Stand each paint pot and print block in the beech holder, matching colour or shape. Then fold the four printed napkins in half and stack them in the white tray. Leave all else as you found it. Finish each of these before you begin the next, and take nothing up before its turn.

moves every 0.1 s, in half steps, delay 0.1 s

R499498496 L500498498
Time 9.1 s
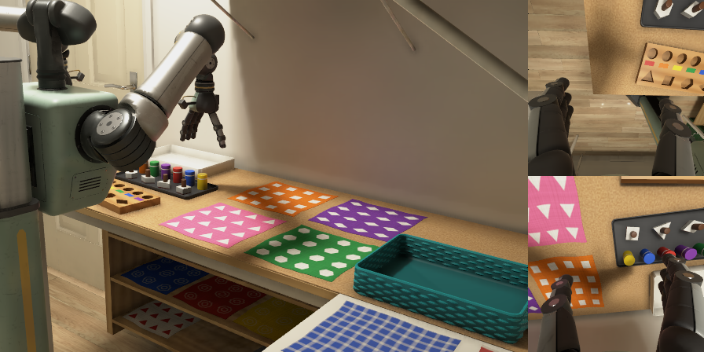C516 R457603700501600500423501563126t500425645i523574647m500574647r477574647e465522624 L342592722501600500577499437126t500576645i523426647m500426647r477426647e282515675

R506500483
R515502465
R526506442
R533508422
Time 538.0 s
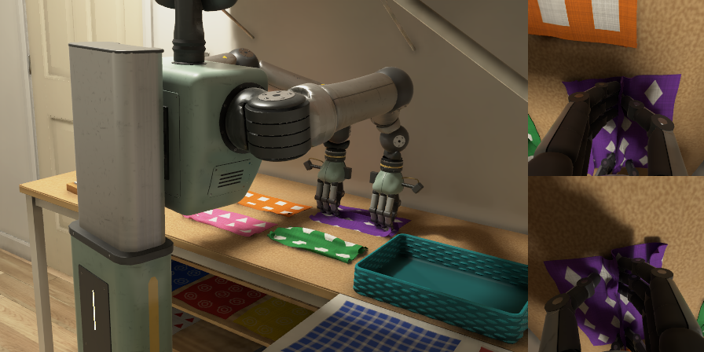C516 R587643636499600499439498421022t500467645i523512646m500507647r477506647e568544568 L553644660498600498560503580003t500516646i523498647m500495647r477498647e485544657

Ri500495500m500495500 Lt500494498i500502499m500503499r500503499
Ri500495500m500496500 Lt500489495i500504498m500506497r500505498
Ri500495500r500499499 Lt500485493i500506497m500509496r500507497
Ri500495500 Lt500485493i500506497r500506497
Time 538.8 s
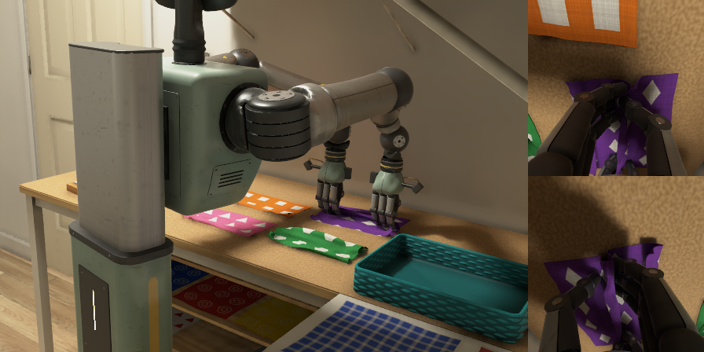C516 R588643636499600499439498421013t500469645i523502646m500499646r477499646e568545568 L553644659498600498560503580000t500513645i523506644m500495648r477506644e485544656

Ri500496498r500496498
Rt500508498i500496499
hold
Ri500497500
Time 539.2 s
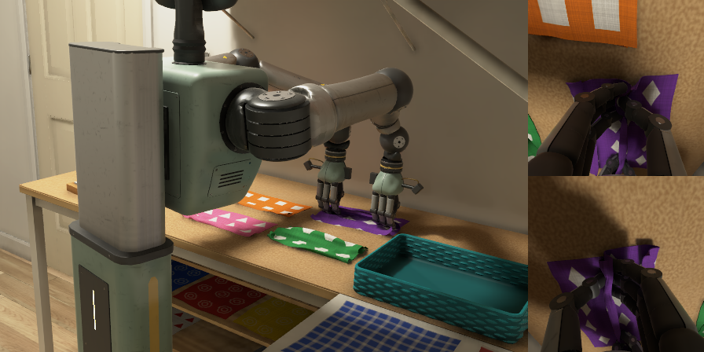C516 R587644636498600498439497421000t500478643i523498644m500496644r477494644e568545569 L553644659498600498560503580000t500513645i523506644m500495648r477506644e485544656

Rt500506498
hold
Rt500506498
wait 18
R497488496502500498500 L498492498502500498500
R497478496504498497500 L498480498504500497500
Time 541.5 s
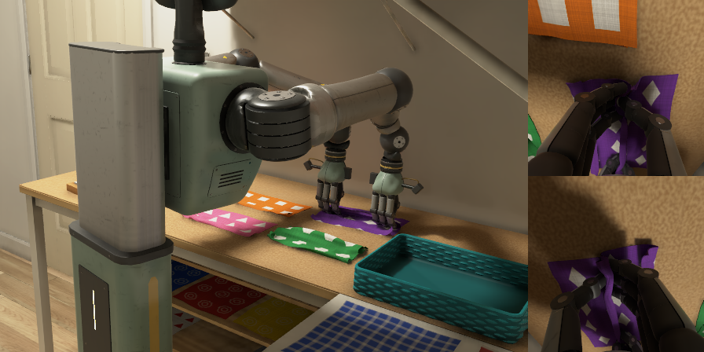C516 R587644636498600498439497421000t500479643i523495644m500497645r477494644e568545569 L553644659498600498560503580000t500513645i523506644m500495648r477506644e485544657

R497470496504498497500 L500468500505498495500
R497464494505498495500 L500462500505498495500
R495460497507498495500 L498460500505498495500m500512495
R497462494507500495500 L498460500507500495500
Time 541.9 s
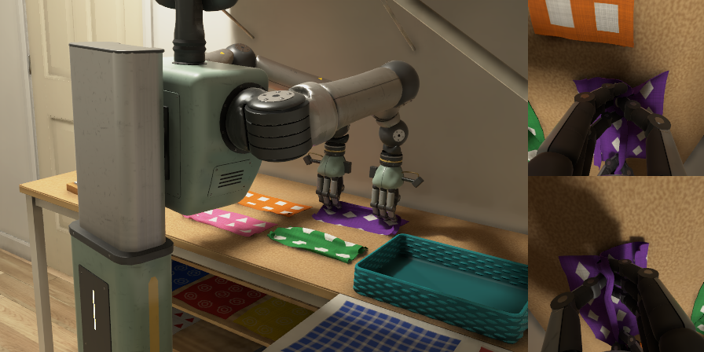C516 R587638635501600501440502420000t500480643i523495644m500497645r477494644e570540565 L553639660501600501560499580000t500511645i523506644m500493648r477506644e483540658

R497462496507500495500i500499500 L500462500509500495500e492472499
R499460496509502493500 L500460500509500493500e492470499
R498460498509502493500 L500460500509502493500
R498460498509502493500 L498460498509502493500
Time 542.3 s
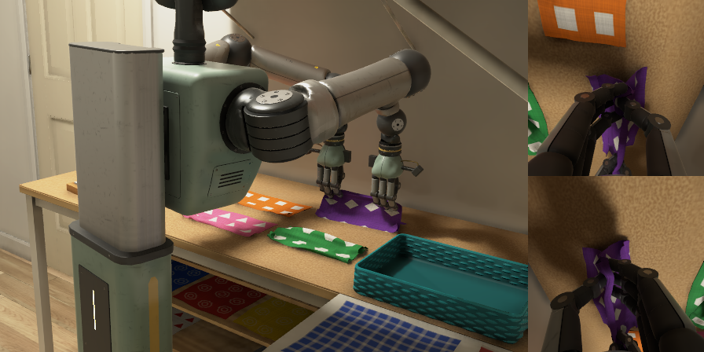C516 R587630635505600507440509420000t500480643i523495644m500497645r477494644e574534559 L554630660505600507559491580000t500510645i523506644m500493648r477506644e480533659

R498462498509502493500 L498462500509502493500
R498460498511502492500 L500462502509502493500
R498462500511502492500 L500462502511502492500
R500462502509502493500e500476486 L501462504511502492500
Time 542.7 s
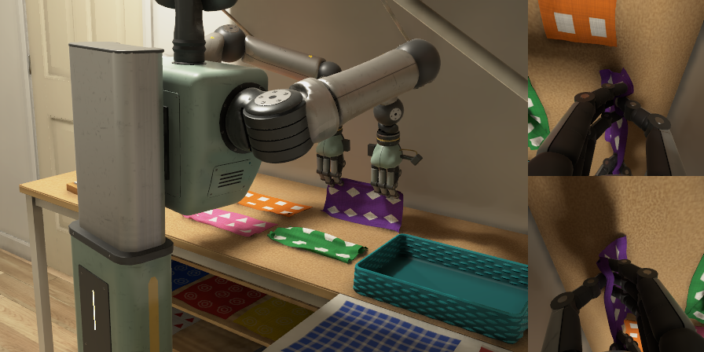C516 R587621635511598515440518422000t500480643i523494644m500497645r477494644e577528553 L554622661511598514560482578000t500510645i523506644m500493648r477506644e476528660

R499464504509504493500 L501462508509504493500
R499462506509504493500 L502464512509504493500
R499464508509504493500 L504466514509504493500
R499466508509506491500 L504466514509506491500
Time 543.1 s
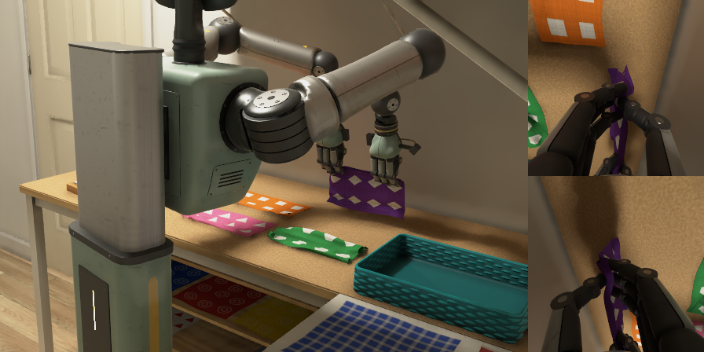C516 R587613636517596521439527425000t500480643i523494644m500497645r477494644e577523549 L555614663517596521561473575000t500510644i523506644m500493648r477506644e473523660

R499468508509506491500 L504464514511506490500
R497466508509504493500 L502466516511504492500
R499466508509504493500 L502468514509504493500
R501472506509504493500 L504472512507504493500
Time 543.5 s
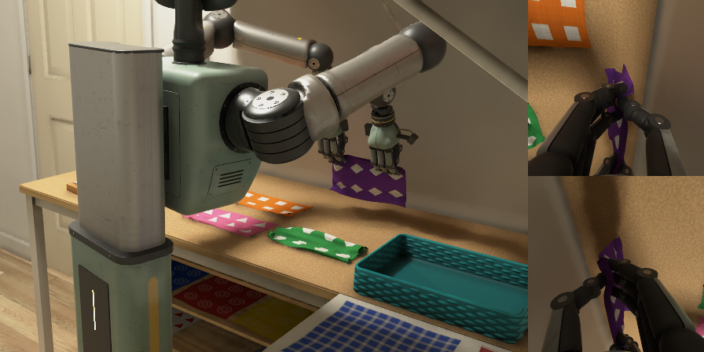C516 R587606639524593527439536430000t500480643i523494644m500497645r477494644e576520547 L556607666524593528561464570000t500510644i523506644m500493648r477506644e470519661

R499480504505504495500 L501480508505504495500
R498484502504502497500 L501486504504502497500
L500492502
hold
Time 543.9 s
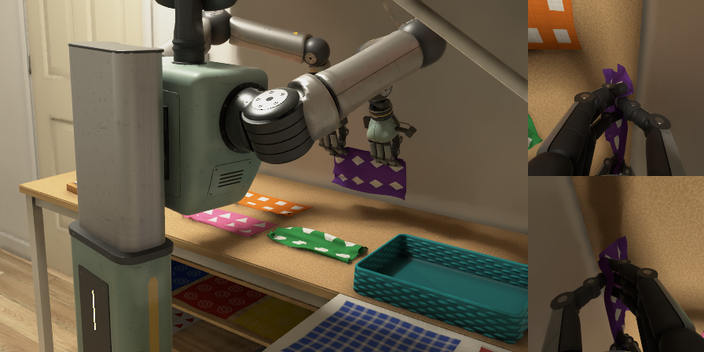C516 R587601640528591531438542433000t500480643i523494644m500497645r477494644e576518546 L557602669528591531562458567000t500510644i523506644m500493648r477506644e467517661

L498498498
hold
R498498498
hold
